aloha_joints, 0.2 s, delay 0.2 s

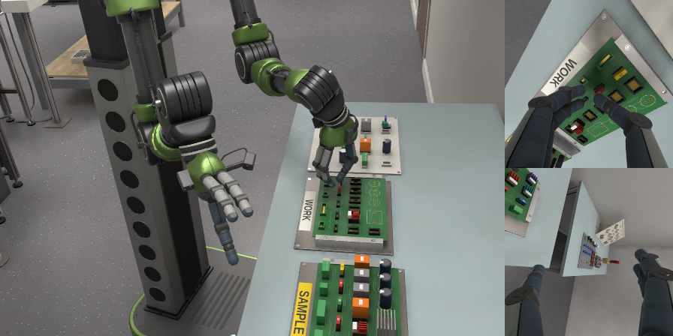R joints 44 6 129 1 -109 -1, 459 -582 257, 67 -62 -41, 30 -28 91, 126, tips 0 -75 146, 12 74 147, -12 74 147. L joints -45 23 83 -34 -105 -91, 481 -128 68, -4 -14 -99, 61 78 -14, 12, tips 0 15 145, 12 -14 146, -12 -14 146. Torso joints 693. Base. Camera 775 -1138 787, -37 75 -54, 91 40 -8
[-0.793, 0.403, 1.454, -0.586, -1.835, -1.587, 0.09, 0.000, 0.015, 0.145, 0.012, -0.014, 0.146, -0.012, -0.014, 0.146, 0.768, 0.104, 2.248, 0.009, -1.898, -0.010, 1.00, 0.000, -0.075, 0.146, 0.012, 0.074, 0.147, -0.012, 0.074, 0.147, 0.693, 0.000, 0.000, 0.000]

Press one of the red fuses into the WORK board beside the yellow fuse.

[-0.796, 0.398, 1.449, -0.587, -1.828, -1.581, 0.10, 0.000, 0.015, 0.145, 0.012, -0.014, 0.146, -0.012, -0.014, 0.147, 0.768, 0.104, 2.248, 0.011, -1.898, -0.010, 1.00, 0.000, -0.075, 0.146, 0.012, 0.074, 0.147, -0.012, 0.074, 0.147, 0.693, 0.000, 0.000, 0.000]
